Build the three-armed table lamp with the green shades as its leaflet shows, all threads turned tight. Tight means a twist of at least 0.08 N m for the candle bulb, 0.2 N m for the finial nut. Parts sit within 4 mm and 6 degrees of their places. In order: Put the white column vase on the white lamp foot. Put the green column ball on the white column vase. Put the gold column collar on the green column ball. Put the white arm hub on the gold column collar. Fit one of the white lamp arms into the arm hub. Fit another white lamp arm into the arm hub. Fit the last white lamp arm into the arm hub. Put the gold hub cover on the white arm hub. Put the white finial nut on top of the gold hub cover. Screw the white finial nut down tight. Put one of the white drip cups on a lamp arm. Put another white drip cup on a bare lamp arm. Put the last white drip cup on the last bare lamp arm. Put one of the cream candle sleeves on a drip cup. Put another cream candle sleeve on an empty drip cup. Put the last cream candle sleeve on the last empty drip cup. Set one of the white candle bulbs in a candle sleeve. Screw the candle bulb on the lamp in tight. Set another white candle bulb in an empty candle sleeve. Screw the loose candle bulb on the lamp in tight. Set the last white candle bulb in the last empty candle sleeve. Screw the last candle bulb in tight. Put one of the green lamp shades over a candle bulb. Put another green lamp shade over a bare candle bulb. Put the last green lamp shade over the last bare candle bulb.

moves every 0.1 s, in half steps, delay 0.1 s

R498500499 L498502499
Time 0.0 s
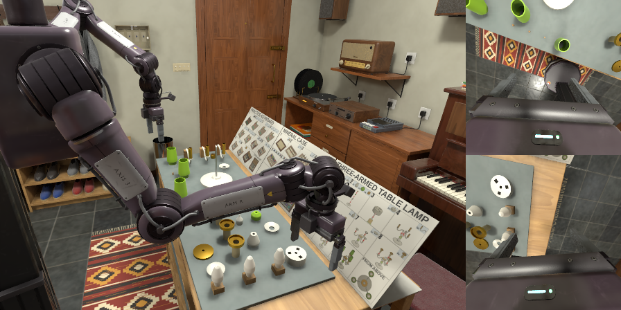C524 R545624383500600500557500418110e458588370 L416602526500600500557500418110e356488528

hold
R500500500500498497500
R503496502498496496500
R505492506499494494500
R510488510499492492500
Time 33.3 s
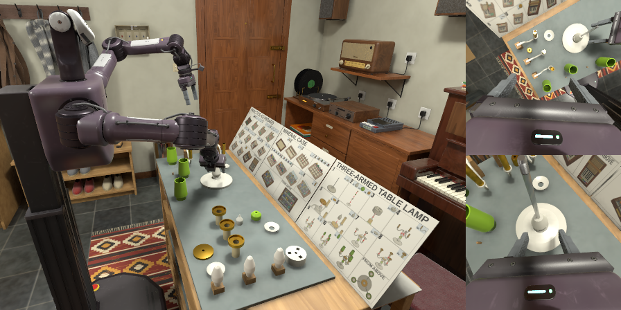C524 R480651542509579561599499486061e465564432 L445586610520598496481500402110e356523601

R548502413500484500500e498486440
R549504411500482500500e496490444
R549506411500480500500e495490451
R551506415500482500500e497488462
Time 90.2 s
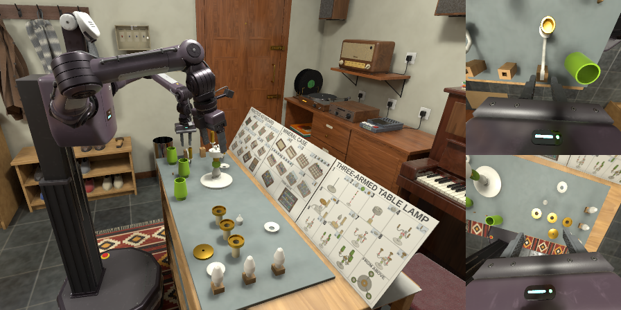C524 R481586460516598514565500424080e401525422 L432650620498600505406499465030e377551654

L498502499
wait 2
L498500499
hold
L500504500
L500518503501500498500
L501534506
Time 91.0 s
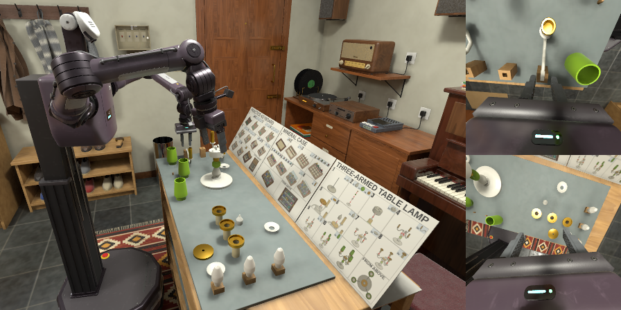C524 R481586460516598514565500424080e401525422 L432651620498600505406500465030e378552653

L499538504
L498534503
L496520502
L497508500
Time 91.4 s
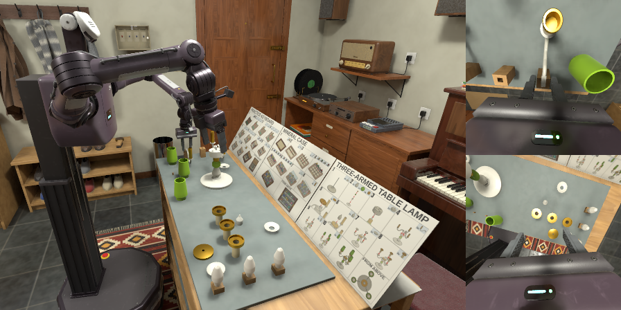C524 R481586460516598514565500424080e401525422 L432658620498600505406500465030e379554653

hold
L497500500500500500469
hold
hold
hold
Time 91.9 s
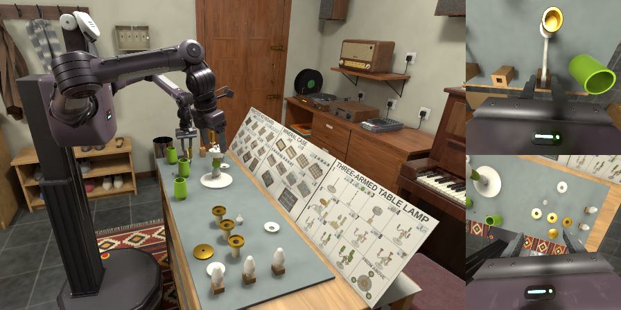C524 R481586460516598514565500424080e401525422 L432658620498600505406500465021e379554653

hold
hold
L499500502
L499484502
L500466500
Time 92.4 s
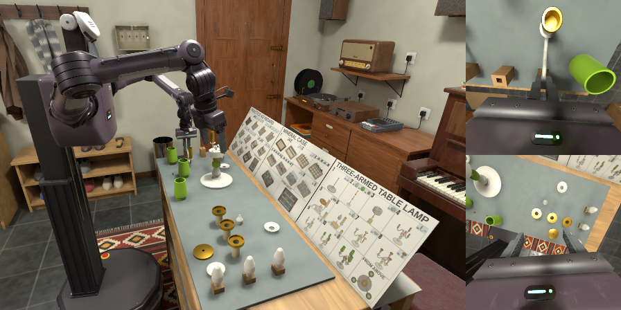C524 R481586460516598514565500424080e401525422 L432658620498600505406500465009e379554653

L502456494
L507456485500502497500
L516458469500512497500
L524462453500524500500e537472475
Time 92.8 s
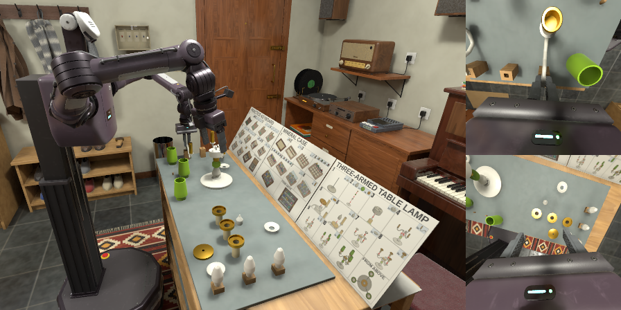C524 R481586460516598514565500424080e401525422 L433648618499600505406501467009e379551653

L529462444499532502500e546470467
L532464439497534500500e544474466
L534466437497534500500e544476463
L534466437498536499500e545474459
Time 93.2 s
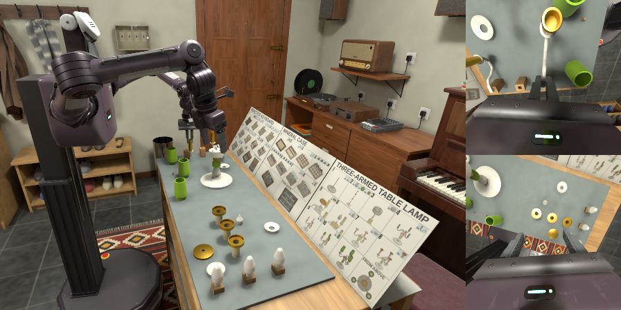C524 R482586460516598514565500424080e401525422 L441640606500600505400500490009e389545645

L534466437497536498500e544464450
L534468437497534500500e542460446
L535470436497534500500e540468445
L535470436498536499500
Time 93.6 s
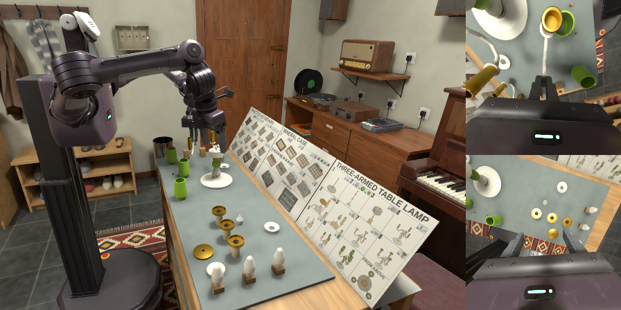C524 R481586460516598514565500424080e401525422 L449632591500600503402500518009e398537634

L535470436498536499500
L534472437497534500500
L534472437497534500500
L534474437497536500500
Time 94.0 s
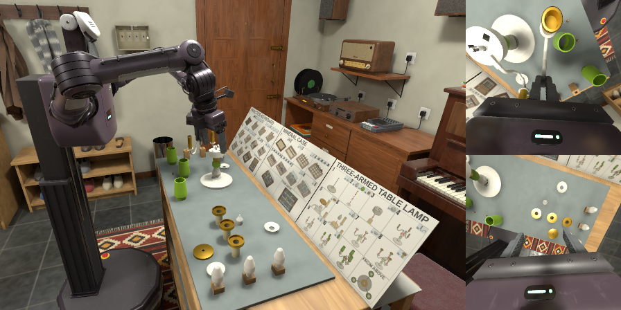C524 R481586459516598514565500424080e401525422 L457625577501600502410500543009e405534622

L535476436497536500500
L535476436498534499500
L532478439498532499500e521484425
L530482442497530500500
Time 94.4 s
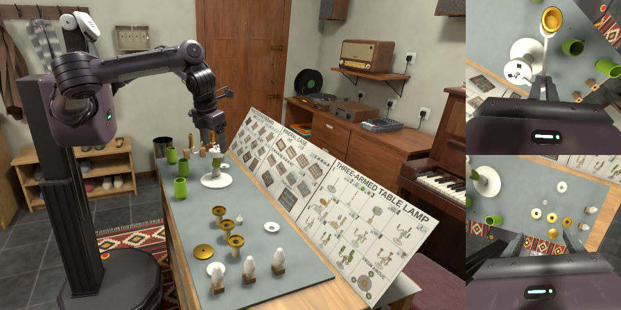C524 R481586459516598514565500424080e401525422 L466620562501600501425500566009e410531608

L525492451497520500500
L517504465500510500500
L508516483
L500522497
